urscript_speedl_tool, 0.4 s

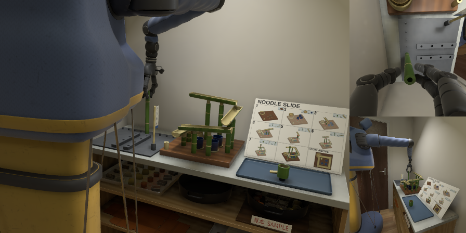R -140 305 1699, -7 100 -1, -50 -4 -86, 30, tips 0 -27 177, 15 26 178, -15 26 178. Base. Camera 1341, 1 24 97, 100 -3 0

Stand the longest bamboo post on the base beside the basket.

speedl(in_tool([0.000, 0.000, 0.001, 0.00, 0.00, 0.00]), a=5)
rq_move(221)
set_thumb([0.000, 0.012, 0.000])
set_index([0.000, -0.012, 0.000])
set_middle([0.000, -0.015, 0.000])
set_base([0.000, 0.000, 0.000])
